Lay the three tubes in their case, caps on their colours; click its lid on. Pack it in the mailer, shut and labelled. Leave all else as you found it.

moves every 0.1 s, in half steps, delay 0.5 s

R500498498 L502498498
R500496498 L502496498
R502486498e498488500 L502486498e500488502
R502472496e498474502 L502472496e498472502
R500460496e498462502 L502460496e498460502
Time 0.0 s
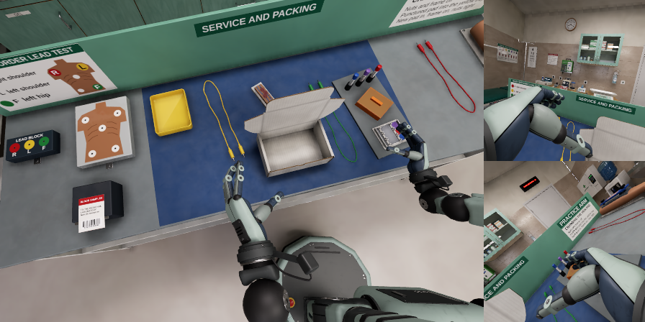C573 R612660319421493561561507579080t513490603i518589604m503590605r489590602e659602250 L507609275538541583580530448081t513510603i518411604m503411605r489410602e565583213

R500452496e498456498 L500452496e500458502
R502446498e500452492 L500446498e502458500
R502450498e498454496 L502450498e502458500
R500454498e498456498 L502454498e502458502
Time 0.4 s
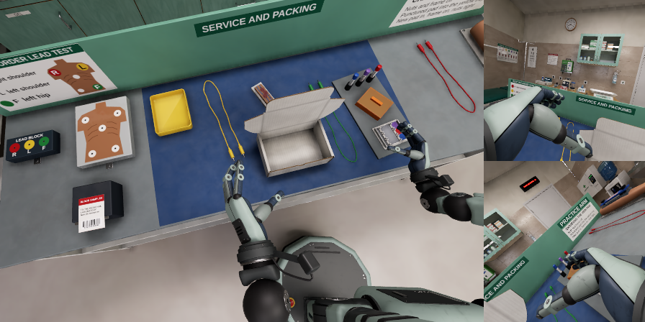C573 R612658320421493562561507579080t513490603i518589604m503590605r489590602e659600249 L507607275538541583580529448081t513510603i518411604m503411605r489410602e565583213

R500458498e498460502 L502458498e500458502
R500458498e498460502 L502458498e500458502
R502460498e498460502 L502458498e500458502
R500456496e498458500 L502454496e500458502
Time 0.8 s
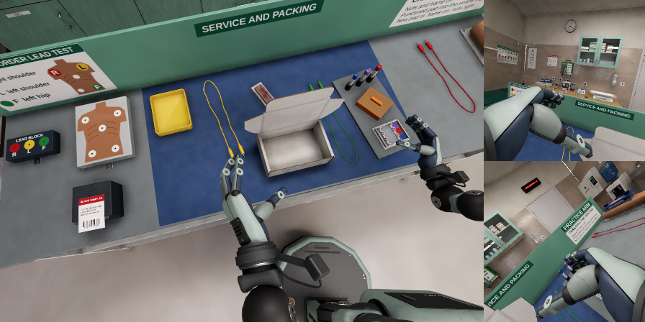C573 R612648319421493562561507579080t513490603i518589604m503590605r489590602e659591249 L507596275538541583580529448081t513510603i518411604m503411605r489410602e565574213

R500456496e498460500 L502456496e500460502
R500458496e496460502 L500460498e500460502
R502458498e498460500 L500458498e500458502
R502460498e498460502 L502458498e500458502
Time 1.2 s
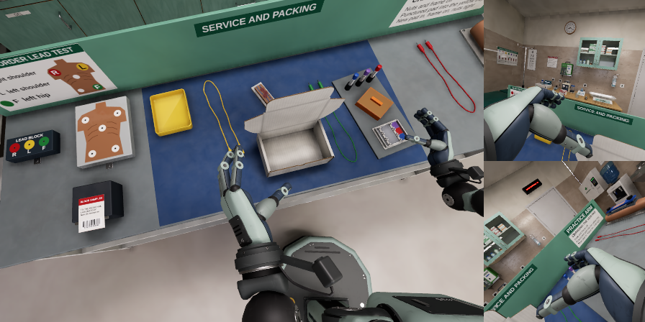C573 R612639320421493561561507579080t513490603i518589604m503590605r489590602e659582249 L507587275538541583581529448081t513510603i518411604m503411605r489410602e566565213

R502460498e498460502 L502460496e500458502
R500466496e496464506 L502466496e498458504
R500476496e494474510 L502476496e496466504
R500488498e496488506
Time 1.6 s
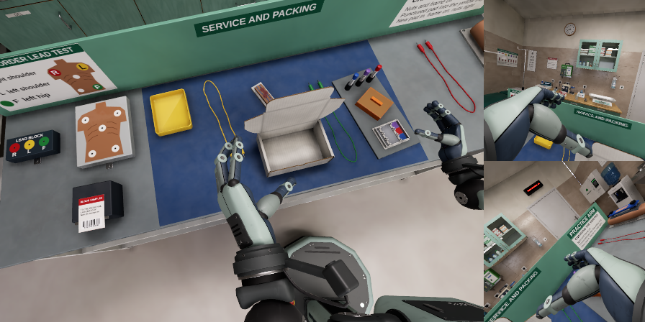C573 R612630319421493561561507579080t513490603i518589604m503590605r489590602e659573248 L507578275538541583580529448081t513510603i518411604m503411605r489410602e566556213

hold
hold
L502496498
hold
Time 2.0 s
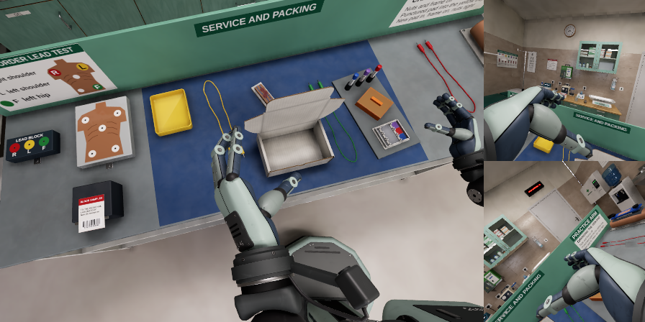C573 R612622319421493561561507579080t513490603i518589604m503590605r489590602e659564249 L507571275538541583580529448081t513510603i518411604m503411605r489410602e565547213

B500501501
B500505510
B501514527
B502524544
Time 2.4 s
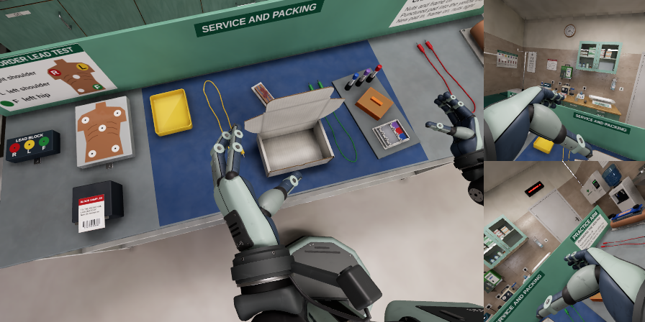C573 R612621320421493561561507579080t513490603i518589604m503590605r489590602e659563250 L507570275538541583580529448081t513510603i518411604m503411605r489410602e565544213

B502531556
B501533561
B501531559
B501526548
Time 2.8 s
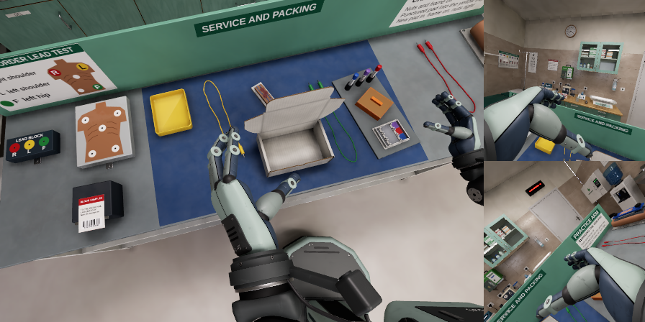C573 R609621320420493560559508580080t513490603i518589604m503590605r489590602e657563250 L505570273536542583581530450081t513510603i518411604m503411605r489410602e564544213

B501517532
B500507514
hold
hold
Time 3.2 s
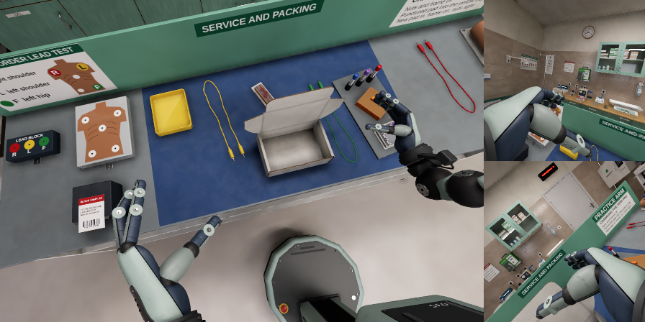C573 R571622319411494546545507589080t513490603i518589604m503590605r489590602e634563258 L476571256522542588589529464081t513510603i518411604m503411605r489410602e548544207

hold
hold
hold
hold
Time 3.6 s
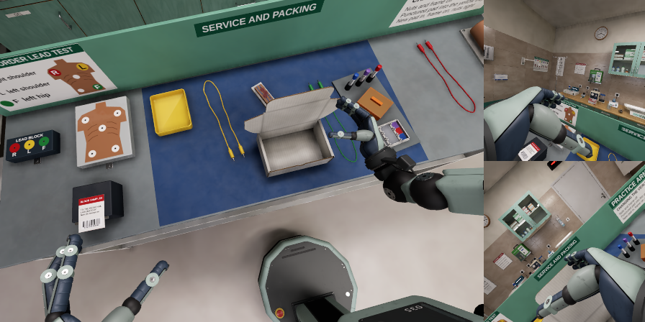C573 R554621315408493539538507592080t513490603i518589604m503590605r489590602e618562261 L465570245515541590591529472081t513510603i518411604m503411605r489410602e539545201

hold
hold
hold
Ri499500500m500494500r500499500
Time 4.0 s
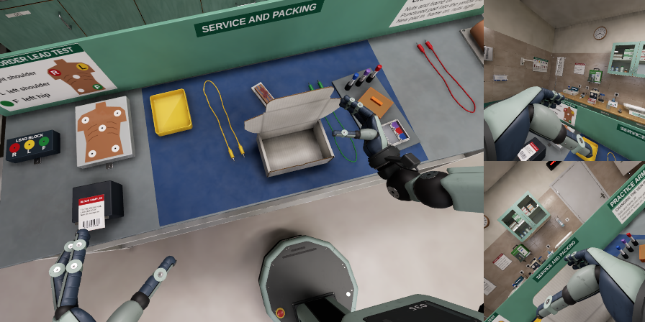C573 R555621316408493539538507592080t513490603i518589604m503590605r489590602e619563261 L466570246515541590591529471081t513510603i518411604m503411605r489410602e538544201

Ri497500500m500472495r500483501
Ri496500500m501453477r501456489
Ri496500500m502458464r502448464
Rm502477467r502466456
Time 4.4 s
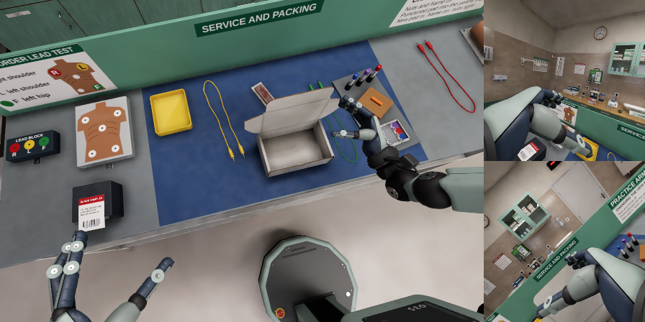C573 R555621316408493539538507592080t513490603i518589604m503590605r489590602e619563261 L466570246515541590591529471081t513510603i518411604m503411605r489410602e538544201

Rr501489467
Rm500498493
Rm500500495r500500495
Rm500500497
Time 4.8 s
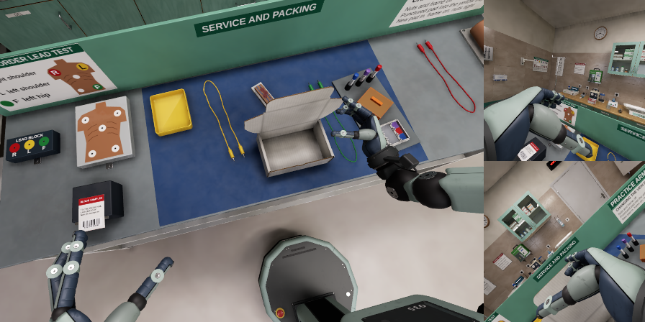C573 R555621316408493539538507592072t513490603i515589604m503559598r490568602e619563261 L466570246515541590591529471081t513510603i518411604m503411605r489410602e538544201

Lr500501500
Li501500500m501500500r500517501
Li502500500r501544490
Lm502500500r502552464
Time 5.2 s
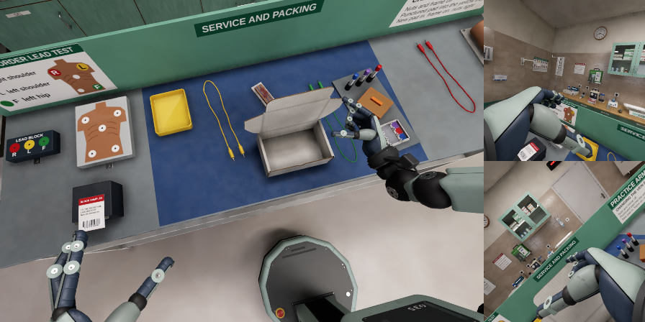C573 R555621316408493539538507592060t513489603i513589604m505536565r491534557e619563261 L466570246515541590591529471081t513510603i518411604m503411605r489410602e538544201

Lr502535457
hold
hold
Lr500501495
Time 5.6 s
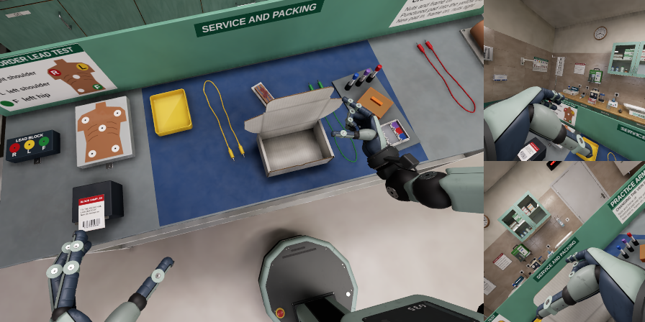C573 R555621316408493539538507592060t513489603i513589604m505536563r491534555e619563261 L466570246515541590591529471081t513510603i518411604m504411605r490422603e538544201

Lr500500496
Re524508514
Re548518528
R502500498e556522532
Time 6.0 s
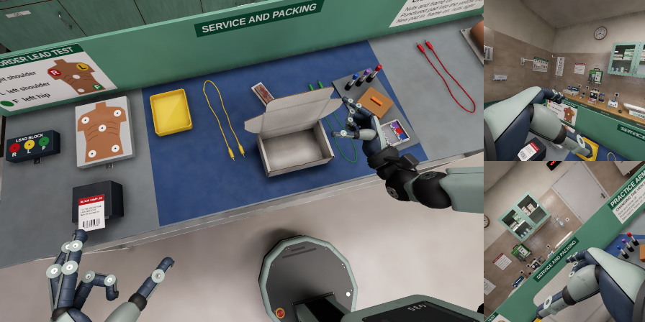C573 R555621316408493539538507592060t513489603i513589604m505536563r491534555e619563261 L466570246515541590591529471081t513511603i520411604m505411605r492466560e538544201

Re550524528
Re546526526
Re542528524
Re540532522
